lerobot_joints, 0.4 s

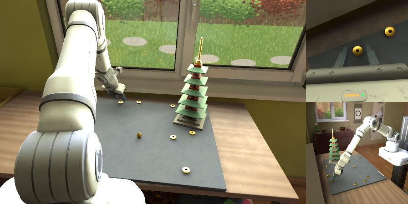R joints -12 60 82 -58 17 81, 782 97 48, 51 -15 -85, -28 -96 0, 38. Torso joints 486. Base. Camera -159 -167 600, 86 7 -51, 10 -99 2
{"j1.pos": -12.1, "j2.pos": 59.7, "j3.pos": 82.2, "j4.pos": -57.6, "j5.pos": 17.4, "j6.pos": 81.2, "grip.pos": 35, "t1.pos": 486.2, "forward.pos": 0.0, "left.pos": 0.0, "turn_left.pos": 0.0}

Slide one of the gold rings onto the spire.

{"j1.pos": -12.1, "j2.pos": 61.4, "j3.pos": 81.5, "j4.pos": -60.4, "j5.pos": 16.8, "j6.pos": 84.2, "grip.pos": 35, "t1.pos": 486.2, "forward.pos": -0.1, "left.pos": 0.0, "turn_left.pos": 0.0}
